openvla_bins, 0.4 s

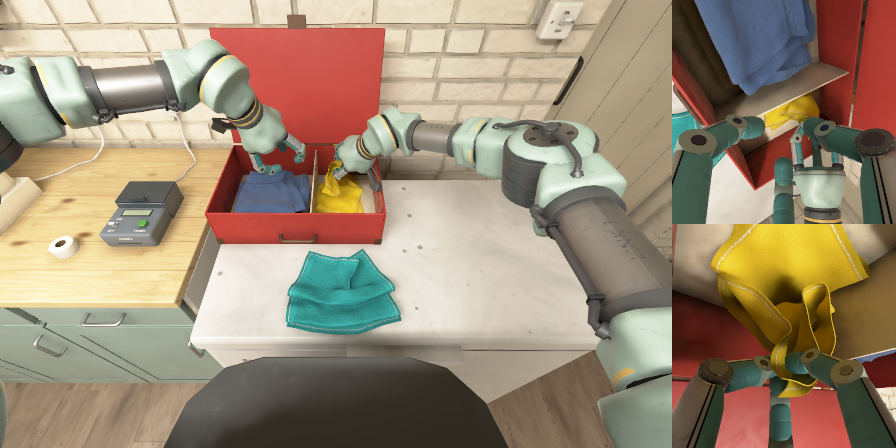R 10 -154 784, -40 12 91, -92 -6 -40, 0, tips 0 -8 142, 7 5 144, -7 -1 143. L -112 -147 635, 26 27 93, -30 -89 34, 40, tips 0 28 147, 24 -14 147, -24 -14 147. Base. Head 0 48. Camera 601, 0 -66 -75

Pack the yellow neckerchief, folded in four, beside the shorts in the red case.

125 129 127 108 126 173 32 128 128 128 128 128 128 128 128 128 128 128 128 128 128 128 72 128 128 128 128 128 128 128 128 128 128 128 128 128 128
